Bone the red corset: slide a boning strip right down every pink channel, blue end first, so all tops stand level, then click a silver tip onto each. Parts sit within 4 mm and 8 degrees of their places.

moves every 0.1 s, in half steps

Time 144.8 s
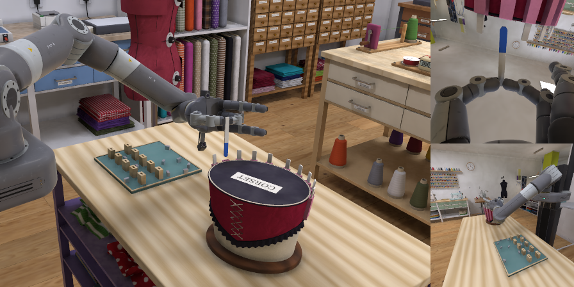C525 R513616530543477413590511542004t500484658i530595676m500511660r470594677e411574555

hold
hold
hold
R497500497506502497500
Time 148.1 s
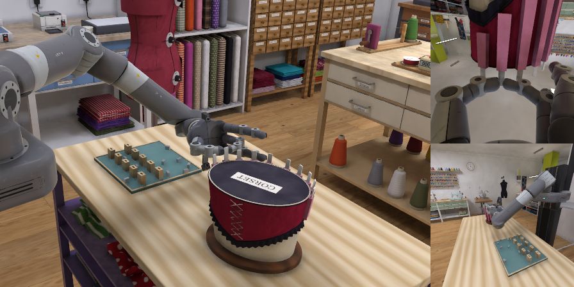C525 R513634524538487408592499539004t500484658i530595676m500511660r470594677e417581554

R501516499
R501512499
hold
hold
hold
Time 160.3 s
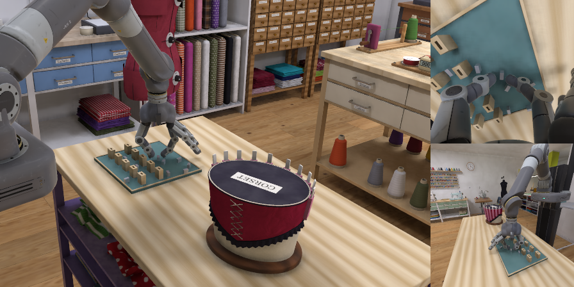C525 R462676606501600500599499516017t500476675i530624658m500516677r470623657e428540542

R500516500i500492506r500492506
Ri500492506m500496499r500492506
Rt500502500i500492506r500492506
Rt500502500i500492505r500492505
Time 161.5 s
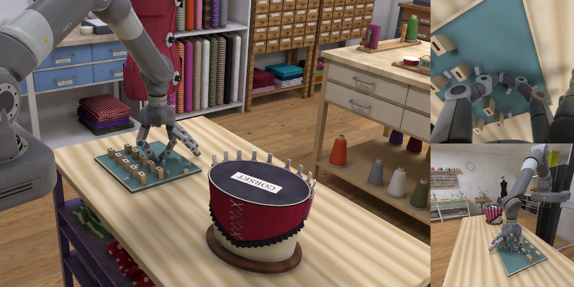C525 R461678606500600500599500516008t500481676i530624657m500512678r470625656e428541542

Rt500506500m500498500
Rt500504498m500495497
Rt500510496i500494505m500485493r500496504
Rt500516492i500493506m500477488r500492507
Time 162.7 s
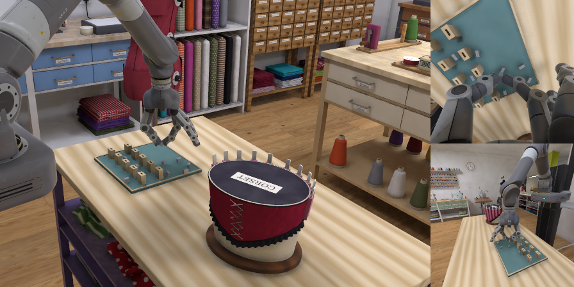C525 R467661600501600501599499512002t500483675i530603672m500509677r470604672e429527534

R556446431499512501500i500493503r500493503
R556450431499512501500i500495502r500494503
R558452430498512504500
R558452430498510504500
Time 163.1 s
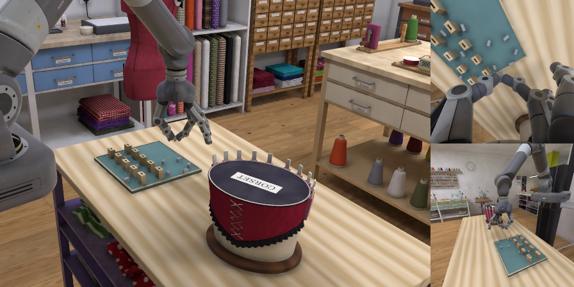C525 R479650585500600501600500503002t500483675i530596675m500509677r470596676e433517524

R558450430499510501500
R558452430499510501500
R558452430499510501500
R559452428499510501500
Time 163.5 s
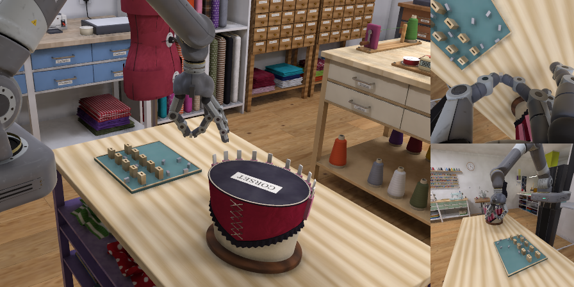C525 R491639569499600501600501495002t500483675i530596675m500509677r470595676e436509513

R559452428499510501500
R558456427499510501500
R561460427499510501500
R562466426500510503500
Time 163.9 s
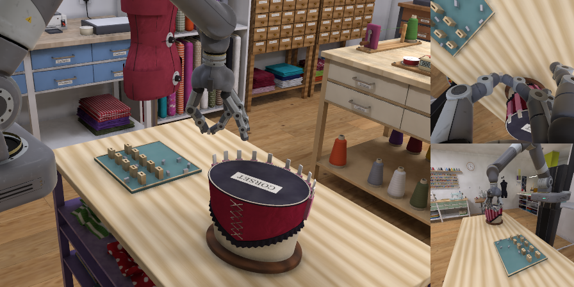C525 R504629553498600501599502488002t500483675i530596675m500509677r470595676e439505504

R562468426500510503500
R562474423499512501500
R564480422499512501500
R564486422501510501500
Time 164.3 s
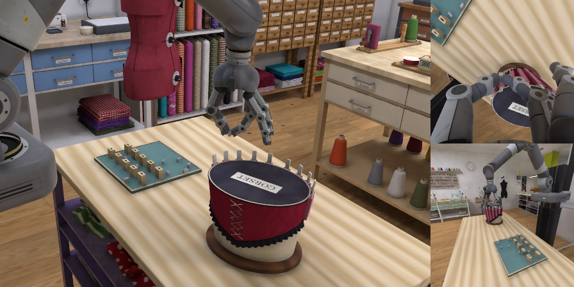C525 R518623536497600501598504479002t500483675i530596675m500509677r470595676e444504497

R565492420501510501500
R565496420499510501500
R565498420499510501500
R565498420500510500500
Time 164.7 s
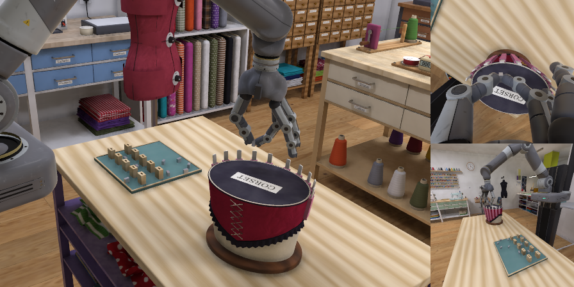C525 R532621518495600501596505472002t500483675i530596675m500509677r470595676e452506492

R565500420500510500500
R565500420500510500500
R565502420500512500500
R565502420500512500500
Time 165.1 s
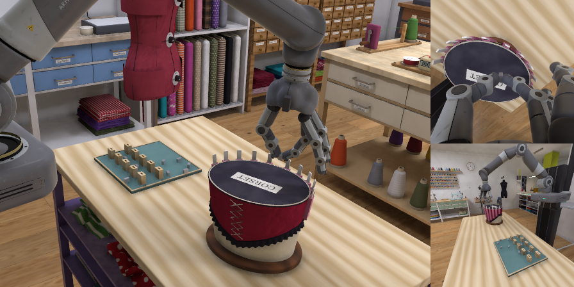C525 R545621502495600502594505466002t500483675i530596675m500509677r470595676e461512486

R564504422501512501500
R559508426501512501500
R552512435500508500500
R533516459501506499500
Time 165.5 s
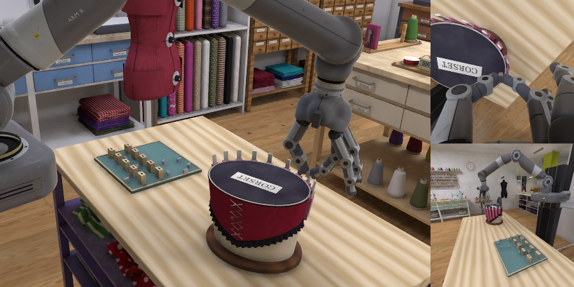C525 R559623483493600503590507457002t500483675i530596675m500509677r470595676e471520479

R515518481
R503512494
R501502499499500499500
R500498500
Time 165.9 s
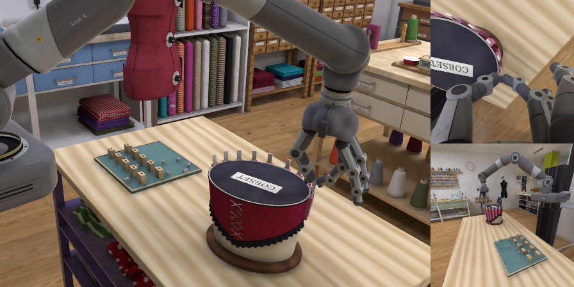C525 R561626481494600504589507456002t500483675i530596675m500509677r470595676e473522478

hold
hold
R501504499
R501508499497498500500
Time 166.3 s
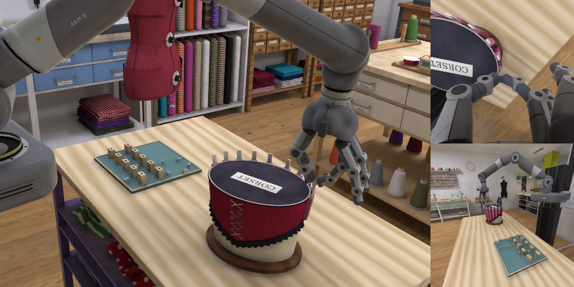C525 R561626481494600503589507456002t500483675i530596675m500509677r470595676e473522478

R500510500
R499510501
R499510501
R500510500
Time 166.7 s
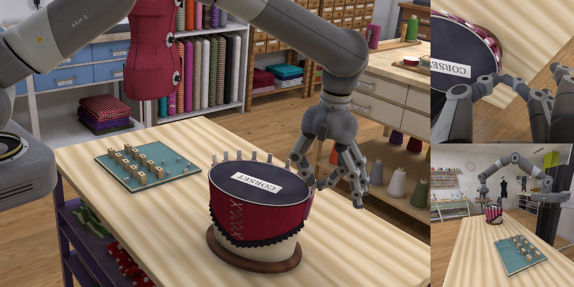C525 R561628481494600502590506456002t500483675i530596675m500509677r470595676e473523479

R499512501
R499512501
R499514501
R497516500
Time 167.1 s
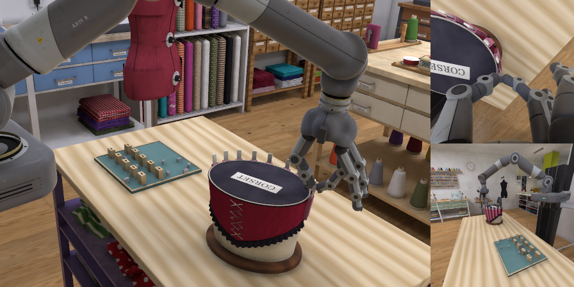C525 R561630481495600502590506456002t500484675i530596675m500509677r470595676e474524479

R497518500
R497518500
hold
hold
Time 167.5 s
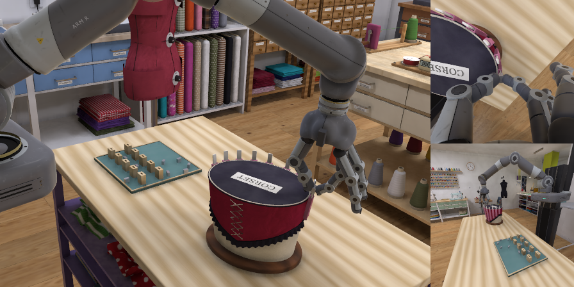C525 R561631481495600502590506456002t500484675i530596675m500509677r470595676e474524479

Rt500508497m500488495
R499510501t500499500m500499500
R500508500t500498500m500501500
R500500500t500497500m500502500
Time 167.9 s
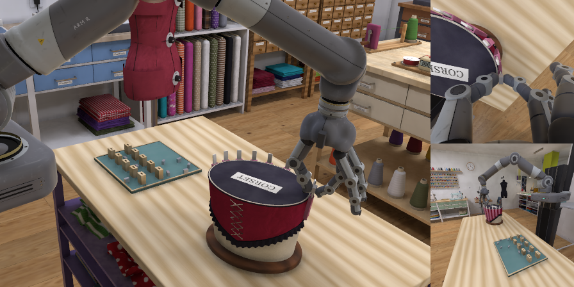C525 R561632481494600502590506456005t500482675i530596675m500511678r470595676e474524479

R501486499t500497500m500503500
R500474500t500495500i500508496m500508500r500508496
R485462511500502500500i500516491r500517491
R464458526t500499500i500517490r500522486
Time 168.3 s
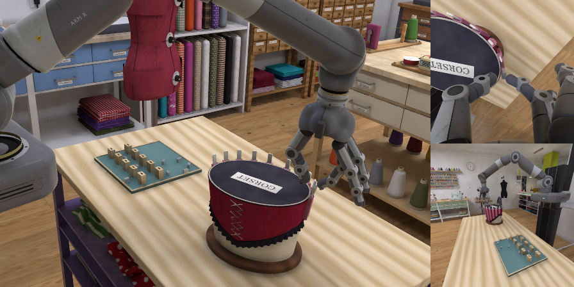C525 R560627482494600502589506456016t500478675i530603672m500517678r470603672e472521479

R439468543499506499500i500516490m500503500r500518487
R423484555499510499500i500512491r500511491
R417494561500512500500i500509492r500507494
R416498559500510500500t500500501i500506495r500505496
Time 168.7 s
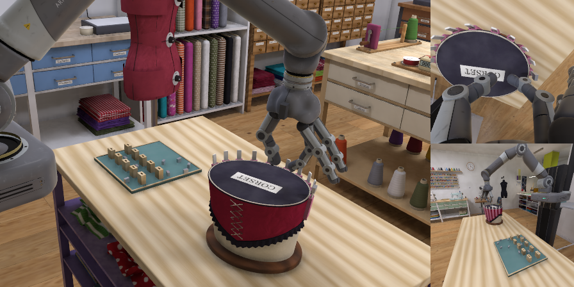C525 R542623495496600502586505449018t500478675i530621659m500520678r470622659e459510484

R416500559499508501500
R414498561499508501500
R416500562500508500500
R416500559500508500500
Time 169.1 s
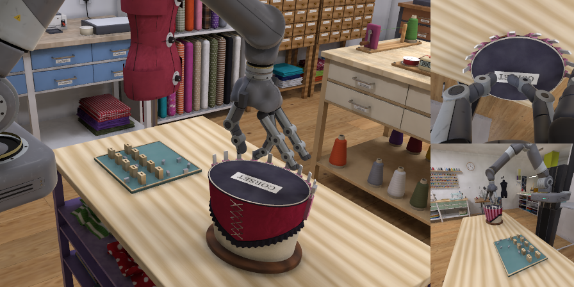C525 R524623508497600502583504444019t500478676i530624657m500520678r470625657e446501489

R416500559500510500500
R417500561500510500500
R414500561499508501500
R416498559499508501500
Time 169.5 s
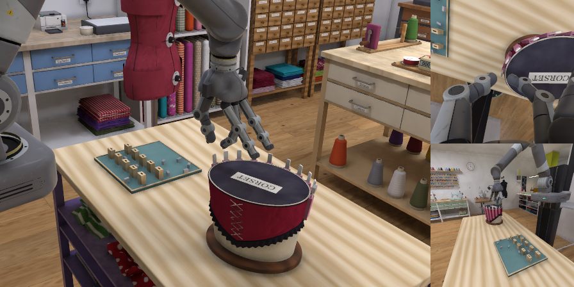C525 R505622522498600502578503438019t500478676i530624657m500520678r470625657e434496491

R417500561499508499500
R416502559500508500500
R416504559500508500500
R419510559500508500500
